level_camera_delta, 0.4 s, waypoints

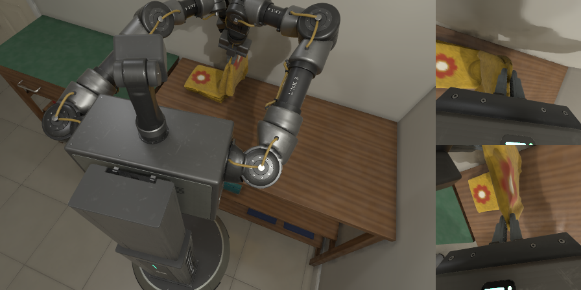R 83 679 840, -5 97 25, 93 14 -34, 8. L 125 679 970, 44 89 14, 87 -38 -33, 8. Base. Camera 942, 4 84 54, 100 -4 0

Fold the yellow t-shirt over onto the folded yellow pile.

R502500499500501500499 L504500498500500501499
